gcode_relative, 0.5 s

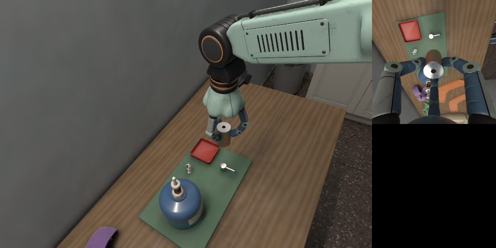R 460 -233 241, 1 1 -100, -54 84 0, 31, tips 0 -26 145, 21 12 145, -17 11 145. Camera 397 159 706, 26 -63 -73, -96 -26 -12

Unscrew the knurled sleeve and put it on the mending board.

G91 G1 X-38.9 Y-55.5 Z-91.6 A0.0 B0.0 C0.0 S16.7
